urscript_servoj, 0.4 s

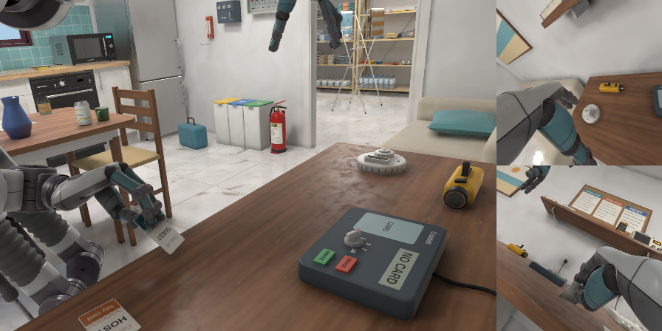R joints -7 63 -40 134 -72 -91 110, 388 -377 847, 70 -39 -60, 52 -30 80, 0, tips 22 48 152, 33 66 154, 9 68 153. L joints 118 21 -93 101 59 -83 83, 740 -102 1112, 0 0 -100, -100 0 0, 119, tips 22 14 152, 30 -130 154, 6 -130 154. Torso joints 489. Camera 508 -974 1147, 9 94 -34, 99 -12 -6
servoj([-0.1239, 1.0919, -0.6944, 2.3406, -1.2511, -1.5929, 1.9234]) # right
rq_move(255) # right
set_thumb([0.022, 0.048, 0.152]) # right
set_index([0.033, 0.066, 0.154]) # right
set_middle([0.009, 0.068, 0.153]) # right
servoj([2.0610, 0.3621, -1.6223, 1.7648, 1.0297, -1.4432, 1.4519]) # left
rq_move(0) # left
set_thumb([0.022, 0.014, 0.152]) # left
set_index([0.030, -0.130, 0.154]) # left
set_middle([0.006, -0.130, 0.154]) # left
set_torso([0.489])

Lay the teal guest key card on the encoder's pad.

servoj([-0.0908, 1.1294, -0.6480, 2.3786, -1.1333, -1.5669, 1.8891]) # right
set_thumb([0.022, 0.052, 0.151]) # right
set_index([0.033, 0.063, 0.153]) # right
set_middle([0.008, 0.066, 0.152]) # right
servoj([2.0611, 0.3625, -1.6221, 1.7657, 1.0294, -1.4429, 1.4526]) # left
